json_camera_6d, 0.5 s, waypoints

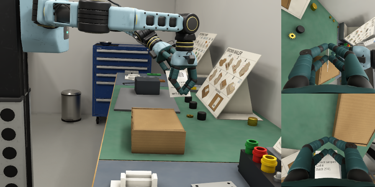R 143 -13 1030, -2 98 22, -99 2 -15, 0, tips 19 -5 131, 19 8 130, -19 6 130, -19 -7 130. L 141 -90 1133, 57 71 -41, 13 -57 -81, 0, tips 19 7 131, 19 -7 130, -19 -6 131, -19 7 130. Base. Camera 357, 4 -97 -22
{"right": {"position": [0.143, -0.013, 1.030], "rotation": [0.155, 0.221, -0.963, -0.988, 0.017, -0.155], "gripper": 0.000, "thumb": [0.019, -0.005, 0.131], "index": [0.019, 0.008, 0.130], "middle": [-0.019, 0.006, 0.130], "ring": [-0.019, -0.007, 0.130]}, "left": {"position": [0.141, -0.090, 1.133], "rotation": [0.812, -0.404, 0.421, 0.133, -0.574, -0.808], "gripper": 0.000, "thumb": [0.019, 0.007, 0.131], "index": [0.019, -0.007, 0.130], "middle": [-0.019, -0.006, 0.131], "ring": [-0.019, 0.007, 0.130]}, "base": [0.000, 0.000, 0.000]}

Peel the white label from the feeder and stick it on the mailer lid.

{"right": {"position": [0.143, -0.012, 1.029], "rotation": [0.155, 0.222, -0.963, -0.988, 0.017, -0.155], "gripper": 0.000, "thumb": [0.019, -0.003, 0.130], "index": [0.019, 0.004, 0.129], "middle": [-0.019, 0.003, 0.129], "ring": [-0.019, -0.004, 0.129]}, "left": {"position": [0.141, -0.089, 1.132], "rotation": [0.812, -0.404, 0.421, 0.134, -0.573, -0.808], "gripper": 0.000, "thumb": [0.019, 0.005, 0.129], "index": [0.019, -0.004, 0.129], "middle": [-0.019, -0.003, 0.129], "ring": [-0.019, 0.005, 0.129]}, "base": [-0.006, -0.013, -0.011]}
